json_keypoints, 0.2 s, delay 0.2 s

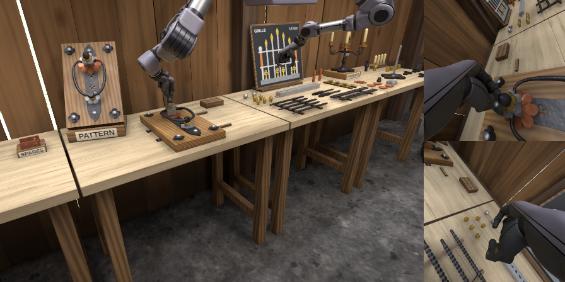R 230 -300 1033, 0 0 -100, 90 43 0, 14, tips 16 26 108, 23 66 110, 5 43 74, -11 40 66, -27 38 59. L 336 357 951, 7 -4 -100, -57 82 -8, 0, tips 12 -47 118, 21 -49 124, 5 -54 126, -12 -44 53, -28 -41 48. Base. Camera -871 847 1323, 77 -46 -43, -53 -85 -3
{"right": {"points": [230.0, -300.8, 1152.8, 214.8, -307.6, 1032.7, 245.4, -293.2, 1032.8], "thumb": [15.6, 26.0, 108.5], "index": [22.6, 66.2, 110.1], "middle": [5.0, 43.3, 74.1], "ring": [-11.3, 39.9, 65.6], "little": [-27.1, 37.7, 59.3]}, "left": {"points": [327.1, 361.8, 1070.3, 330.3, 364.7, 950.0, 341.7, 348.4, 951.6], "thumb": [11.9, -47.2, 118.2], "index": [20.6, -49.3, 124.1], "middle": [5.0, -53.7, 126.0], "ring": [-11.9, -43.7, 53.5], "little": [-28.1, -41.4, 48.2]}, "base": [0.0, 0.0, 0.000]}

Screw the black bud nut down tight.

{"right": {"points": [229.7, -300.7, 1152.6, 214.5, -307.5, 1032.6, 245.1, -293.2, 1032.7], "thumb": [15.5, 25.6, 108.2], "index": [23.1, 66.2, 110.1], "middle": [5.0, 43.3, 74.2], "ring": [-11.5, 39.9, 65.7]}, "left": {"points": [327.1, 362.2, 1069.7, 330.0, 365.1, 949.3, 341.3, 348.7, 950.8], "thumb": [15.4, -38.6, 121.0], "index": [20.6, -53.1, 125.6], "middle": [5.0, -53.0, 125.5], "ring": [-11.9, -41.6, 59.2], "little": [-27.1, -39.5, 52.1]}, "base": [0.1, -0.1, -0.001]}
